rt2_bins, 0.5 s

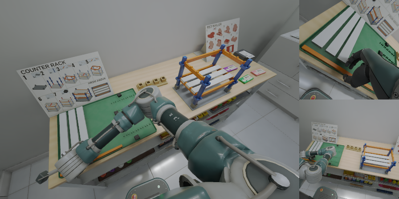R 336 207 909, -15 -2 -99, 98 14 -15, 21, tips 14 29 124, 24 65 125, 6 65 125, -10 40 66, -21 39 60. Base. Head -19 52. Camera 125 -25 1531, 58 -20 -79, -32 -95 0

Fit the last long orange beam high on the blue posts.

0 129 127 128 128 128 128 198 128 128 128 128 128 128 128 128 128 128 128 128 128 128 128 128 128 128 128 128
